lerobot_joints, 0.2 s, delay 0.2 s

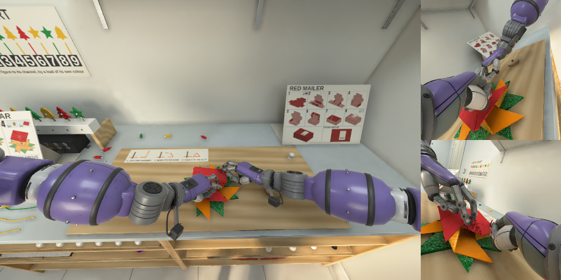R joints 86 57 -97 105 10 -2 74, 487 -83 23, 11 49 -87, 73 55 40, 13, tips 27 78 95, 24 106 124, 6 107 125, -10 41 66. L joints 107 45 -120 128 2 -40 86, 410 13 47, 15 -23 -96, -70 66 -27, 13, tips 27 -78 96, 25 -105 125, 4 -108 125, -10 -40 66. Torso joints 422. Base. Head 0 41. Camera 173 0 512, 76 0 -65, 0 -100 0
{"right_j1.pos": 86.3, "right_j2.pos": 56.8, "right_j3.pos": -96.8, "right_j4.pos": 104.6, "right_j5.pos": 9.5, "right_j6.pos": -1.6, "right_j7.pos": 74.2, "right_grip.pos": 13, "right_thumb_x.pos": 27.4, "right_thumb_y.pos": 78.4, "right_thumb_z.pos": 95.4, "right_index_x.pos": 23.6, "right_index_y.pos": 105.8, "right_index_z.pos": 124.3, "right_middle_x.pos": 6.4, "right_middle_y.pos": 106.6, "right_middle_z.pos": 125.3, "right_ring_x.pos": -10.1, "right_ring_y.pos": 40.6, "right_ring_z.pos": 65.8, "left_j1.pos": 107.4, "left_j2.pos": 45.5, "left_j3.pos": -119.8, "left_j4.pos": 128.4, "left_j5.pos": 1.6, "left_j6.pos": -39.9, "left_j7.pos": 86.0, "left_grip.pos": 14, "left_thumb_x.pos": 27.0, "left_thumb_y.pos": -78.3, "left_thumb_z.pos": 96.0, "left_index_x.pos": 25.5, "left_index_y.pos": -104.7, "left_index_z.pos": 124.7, "left_middle_x.pos": 4.5, "left_middle_y.pos": -108.5, "left_middle_z.pos": 125.0, "left_ring_x.pos": -9.8, "left_ring_y.pos": -40.1, "left_ring_z.pos": 65.5, "t1.pos": 422.1, "forward.pos": 0.0, "left.pos": 0.0, "turn_left.pos": 0.0, "pan.pos": 0.1, "tilt.pos": 40.8}

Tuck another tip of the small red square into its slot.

{"right_j1.pos": 86.8, "right_j2.pos": 56.4, "right_j3.pos": -97.6, "right_j4.pos": 104.7, "right_j5.pos": 10.7, "right_j6.pos": -0.7, "right_j7.pos": 74.7, "right_grip.pos": 13, "right_thumb_x.pos": 27.0, "right_thumb_y.pos": 78.7, "right_thumb_z.pos": 95.6, "right_index_x.pos": 23.4, "right_index_y.pos": 105.5, "right_index_z.pos": 124.4, "right_middle_x.pos": 6.5, "right_middle_y.pos": 106.7, "right_middle_z.pos": 124.8, "right_ring_x.pos": -10.1, "right_ring_y.pos": 40.6, "right_ring_z.pos": 65.9, "left_j1.pos": 107.7, "left_j2.pos": 45.0, "left_j3.pos": -120.1, "left_j4.pos": 128.1, "left_j5.pos": 2.5, "left_j6.pos": -39.9, "left_j7.pos": 85.8, "left_grip.pos": 11, "left_thumb_x.pos": 27.0, "left_thumb_y.pos": -78.5, "left_thumb_z.pos": 95.9, "left_index_x.pos": 24.2, "left_index_y.pos": -101.8, "left_index_z.pos": 125.7, "left_middle_x.pos": 6.2, "left_middle_y.pos": -106.0, "left_middle_z.pos": 125.5, "left_ring_x.pos": -9.8, "left_ring_y.pos": -40.2, "left_ring_z.pos": 65.1, "t1.pos": 422.0, "forward.pos": -0.1, "left.pos": -0.1, "turn_left.pos": 0.0, "pan.pos": 0.1, "tilt.pos": 40.8}
